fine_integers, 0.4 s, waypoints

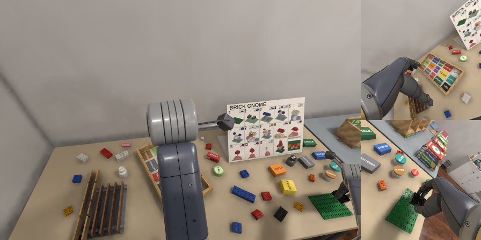R 347 -704 81, 0 0 -100, 7 -100 0, 27, tips 15 25 124, 24 66 125, 6 67 125, -10 42 56, -22 41 51. L 425 -49 381, 0 0 -100, -100 0 0, 96, tips 15 12 123, 21 -106 124, 4 -106 125, -13 -107 122, -28 -104 102. Base. Camera 116 -17 760, 75 -12 -65, -15 -99 0
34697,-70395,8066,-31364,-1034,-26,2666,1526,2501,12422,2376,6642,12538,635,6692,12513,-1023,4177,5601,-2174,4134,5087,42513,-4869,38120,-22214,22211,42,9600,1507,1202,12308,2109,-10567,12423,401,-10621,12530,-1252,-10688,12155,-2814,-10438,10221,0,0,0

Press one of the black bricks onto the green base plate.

33357,-71973,4143,-31394,163,15,1170,1614,4150,12015,2263,5802,12325,604,5939,12271,-1046,4201,5586,-2130,4134,5071,42535,-4869,38144,-22219,22216,46,9600,1507,1202,12308,2109,-10567,12423,401,-10621,12530,-1253,-10688,12155,-2814,-10438,10221,-1,-1,3
